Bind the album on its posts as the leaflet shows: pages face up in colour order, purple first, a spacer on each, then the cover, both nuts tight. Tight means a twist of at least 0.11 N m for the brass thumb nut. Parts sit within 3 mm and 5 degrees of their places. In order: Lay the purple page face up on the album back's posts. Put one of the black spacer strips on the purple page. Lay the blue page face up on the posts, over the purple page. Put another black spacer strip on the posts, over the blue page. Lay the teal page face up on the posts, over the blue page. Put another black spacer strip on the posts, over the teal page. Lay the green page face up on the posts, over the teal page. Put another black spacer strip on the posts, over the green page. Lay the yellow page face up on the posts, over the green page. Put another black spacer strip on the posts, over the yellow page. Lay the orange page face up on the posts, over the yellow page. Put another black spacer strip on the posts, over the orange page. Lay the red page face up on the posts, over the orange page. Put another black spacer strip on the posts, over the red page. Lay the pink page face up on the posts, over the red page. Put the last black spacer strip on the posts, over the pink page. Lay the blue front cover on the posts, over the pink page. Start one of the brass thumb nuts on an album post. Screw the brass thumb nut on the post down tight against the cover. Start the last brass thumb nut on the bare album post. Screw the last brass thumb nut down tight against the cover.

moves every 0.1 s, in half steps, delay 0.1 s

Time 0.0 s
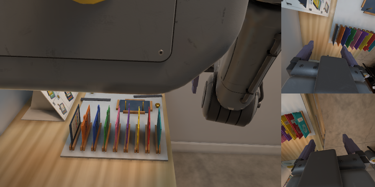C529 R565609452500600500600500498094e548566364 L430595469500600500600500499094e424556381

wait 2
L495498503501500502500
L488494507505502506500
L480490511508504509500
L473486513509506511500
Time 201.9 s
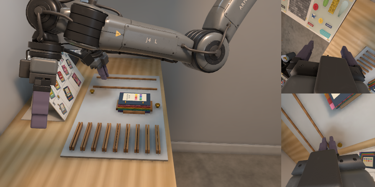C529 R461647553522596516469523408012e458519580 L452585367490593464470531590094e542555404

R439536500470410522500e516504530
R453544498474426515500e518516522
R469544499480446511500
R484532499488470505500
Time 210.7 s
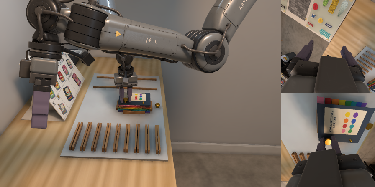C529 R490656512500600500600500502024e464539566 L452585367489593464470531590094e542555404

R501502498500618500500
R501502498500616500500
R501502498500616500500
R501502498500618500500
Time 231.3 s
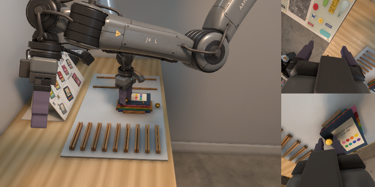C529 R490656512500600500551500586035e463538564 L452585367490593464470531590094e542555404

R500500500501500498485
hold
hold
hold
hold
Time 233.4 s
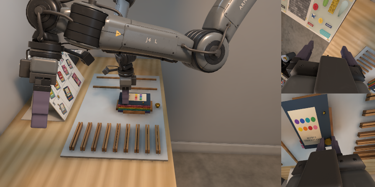C529 R490656512500600500482500402023e489554583 L452585368490593465470531590094e542555404

R501500498500616500500
R501500498500616500500
R501500498500616500500
R501500498500614500500e553520504
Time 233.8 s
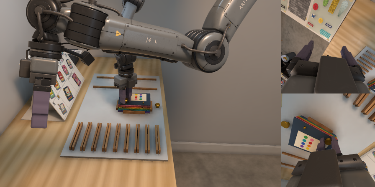C529 R490656512500600500412500452023e500559585 L452585367490593465470531590094e542555404

R501500498500614500500
R499500498500616500500
R499500498500616500500
R499500498500616500500
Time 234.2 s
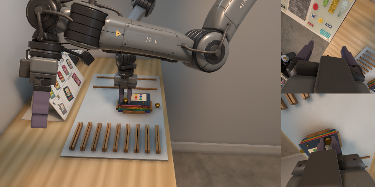C529 R490657512500600500407500537023e515564585 L452585367490593465470531590094e542555404

R499500498500614500500
R499500498499614502500
R499500498499614502500
R501500498500616500500
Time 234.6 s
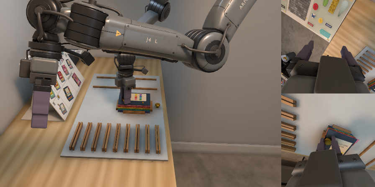C529 R490657512500600500469500595023e533568581 L452585367490593465470531590094e542555404

R501500498498616499500
R501500498500614500500e557504471
R500502500500614500500
R500502500500614500500
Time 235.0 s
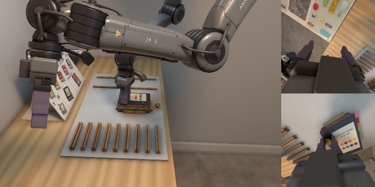C529 R490657512500600501545499589023e544569576 L452585367490593464470531590094e542555404

R500502500500614500500
R500502500500614500500e538500464
R500502500500616500500
R500502500500616500500
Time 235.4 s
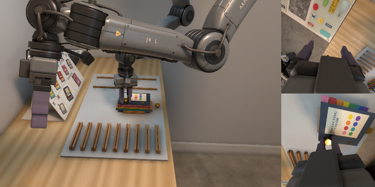C529 R490657512500600500599500512023e555569565 L452585367490593464470531590094e542555404

R500502500500614500500
R500502500500614500500e527498447
R500502500500614500500
R502502499500588500500
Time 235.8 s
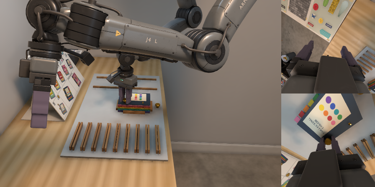C529 R490657512500600500579500439023e560569557 L452585367489593464470531590094e542555404

R502502499500542500500
hold
hold
R502500501500500500500 L502500501
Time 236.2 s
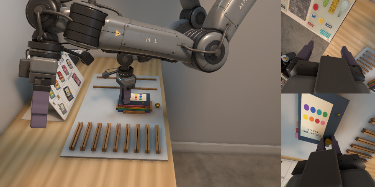C529 R490657512500600500548500412023e563568549 L452585367489593464470531590094e542555404

hold
hold
hold
R499500498500498500511
hold
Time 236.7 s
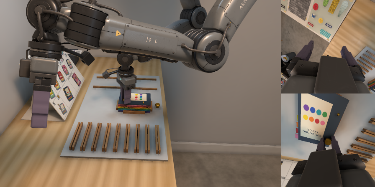C529 R491657512501600500547500412023e563568549 L452585367490593464470531590094e542555404

hold
hold
hold
R500500500
R500500500500496500500
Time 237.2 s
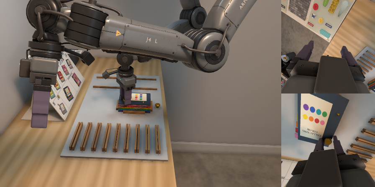C529 R490657512501600500548500412034e563568549 L452585367490593464470531590094e542555404

R500500500500458500500
R499500498499412502500
R500500500500390500500e476502564
R500500500500384500500
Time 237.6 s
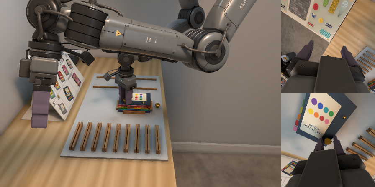C529 R490657512500600500574500432034e561568555 L452585367490593464470531590094e542555404

R498500499498384499500
R501500498498386499500
R501498498500386500500e466500544
R500498500500386500500
